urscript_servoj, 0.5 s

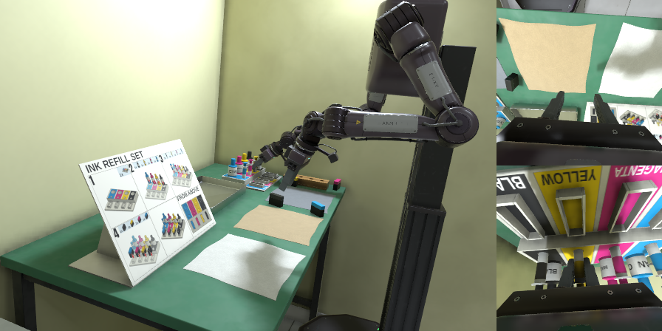R joints 5 15 -6 65 -5 -24 19, 592 -311 61, 70 -4 -71, 6 100 0, 16. L joints -39 14 10 126 -40 -62 39, 319 252 171, 34 -3 -94, 8 100 0, 55. Torso joints 945. Base. Camera 106 1344 499, 29 -93 -25, -94 -32 9
servoj([0.0848, 0.2541, -0.1043, 1.1352, -0.0925, -0.4151, 0.3237]) # right
rq_move(218) # right
servoj([-0.6745, 0.2469, 0.1762, 2.2078, -0.7002, -1.0804, 0.6814]) # left
rq_move(129) # left
set_torso([0.945])
set_base([0.000, 0.000, 0.0000])

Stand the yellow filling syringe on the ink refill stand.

servoj([0.0900, 0.2562, -0.1050, 1.1222, -0.1018, -0.4059, 0.3216]) # right
rq_move(162) # right
